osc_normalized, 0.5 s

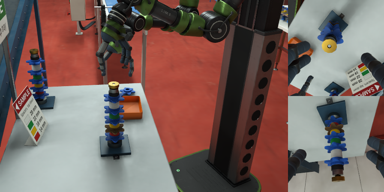R 594 -38 265, 25 51 -82, -89 45 1, 94, tips 0 -56 146, 12 55 147, -12 55 147. L 678 122 379, 0 0 -100, 97 26 0, 78, tips 0 48 146, 12 -47 147, -12 -47 147. Base. Camera 1108 1103 809, -44 -77 -46, -88 48 3

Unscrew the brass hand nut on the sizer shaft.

[0.000, 0.000, 0.000, 0.000, 0.000, 0.000, -0.49, 0.000, 0.000, 0.000, 0.000, 0.000, 0.000, 0.000, 0.000, 0.000, -0.042, -0.128, -0.422, 0.007, -0.009, -0.118, -0.01, 0.000, -0.016, 0.000, 0.000, 0.015, 0.000, 0.000, 0.015, 0.000, 0.000, 0.000, 0.000]
